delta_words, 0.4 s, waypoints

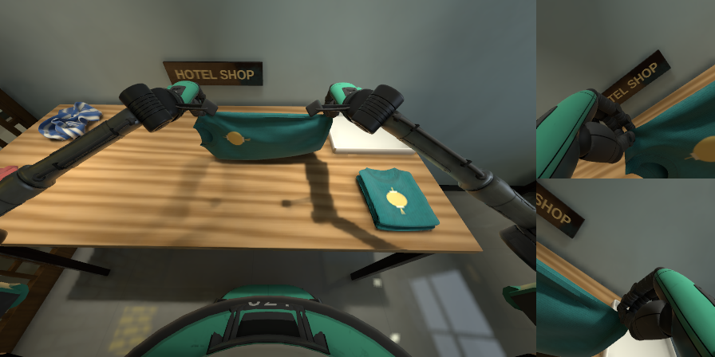R 174 305 463, 0 89 45, 1 -45 89, 0, tips 15 50 121, 19 58 126, 3 54 124, -13 50 122, -28 53 109. L -193 304 469, 2 89 46, -1 46 -89, 0, tips 17 -47 122, 22 -60 126, 4 -54 124, -12 -52 122, -27 -54 109. Base. Head 0 48. Camera 1323, 0 80 60, 100 0 0

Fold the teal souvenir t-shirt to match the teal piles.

R down 40 near 45 tipaway 0t504519490i500481492m501495498r500500500l500500500 L left 1 down 41 near 45 tipaway 0 open 1t502479489i498518493m500504498l500500500 B500500500
